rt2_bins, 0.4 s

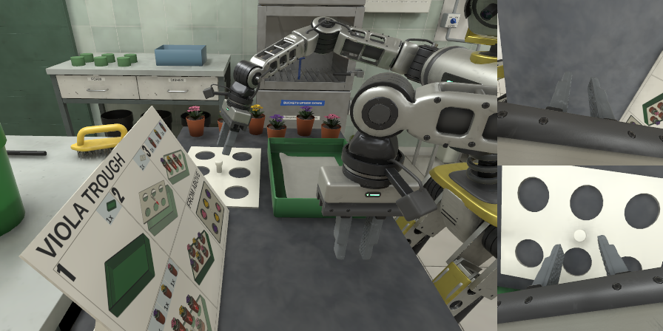R 624 -184 85, 33 7 -94, 20 -98 0, 50. L 468 320 151, 0 0 -100, 99 -12 0, 25. Base. Camera 658 640 466, -11 -87 -47, -99 12 1

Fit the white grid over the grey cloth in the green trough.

0 141 131 88 128 128 128 139 128 128 128 128 128 128 197 128 128 128
